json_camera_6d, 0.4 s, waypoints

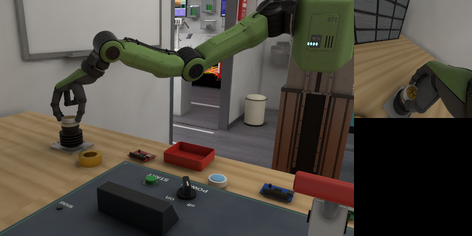R -299 -4 810, -5 99 15, -98 -8 19, 35, tips 15 21 124, 23 71 125, 6 72 125, -10 41 64. Camera 1185, 2 -95 -30
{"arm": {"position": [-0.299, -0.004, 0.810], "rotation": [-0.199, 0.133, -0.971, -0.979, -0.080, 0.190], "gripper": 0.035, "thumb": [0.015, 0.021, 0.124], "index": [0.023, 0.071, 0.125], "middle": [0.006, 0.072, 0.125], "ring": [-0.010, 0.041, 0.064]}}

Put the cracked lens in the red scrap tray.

{"arm": {"position": [-0.278, -0.025, 0.799], "rotation": [-0.200, 0.134, -0.971, -0.979, -0.078, 0.191], "gripper": 0.020, "thumb": [0.016, 0.042, 0.119], "index": [0.022, 0.059, 0.122], "middle": [0.006, 0.060, 0.121], "ring": [-0.010, 0.041, 0.060]}}
